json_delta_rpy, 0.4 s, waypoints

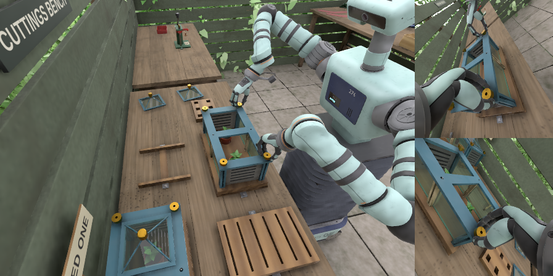R 478 -149 166, 0 -1 -100, 96 27 0, 20, tips 13 22 105, 20 55 106, 6 56 105. L 479 153 166, 0 1 -100, -43 91 1, 21, tips 13 -22 104, 20 -56 106, 5 -56 105. Base. Camera 766 566 690, -14 -71 -69, -98 21 -1

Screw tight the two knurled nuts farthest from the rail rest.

{"right": {"position": {"x": 1.7, "y": 0.1, "z": 0.0}, "rotation": {"roll": 0.7, "pitch": -0.2, "yaw": 5.4}, "grip": 0.04, "thumb": {"thumb_x": 0.2, "thumb_y": 9.0, "thumb_z": -2.9}, "index": {"index_x": -0.8, "index_y": -5.0, "index_z": -1.9}, "middle": {"middle_x": 0.0, "middle_y": -4.4, "middle_z": -1.8}}, "left": {"position": {"x": 0.6, "y": 0.0, "z": 0.4}, "rotation": {"roll": -0.3, "pitch": 0.0, "yaw": 6.0}, "grip": 0.05, "thumb": {"thumb_x": 0.0, "thumb_y": -4.3, "thumb_z": -0.9}, "index": {"index_x": -0.3, "index_y": 3.8, "index_z": -1.0}, "middle": {"middle_x": 0.0, "middle_y": 2.6, "middle_z": -1.0}}}
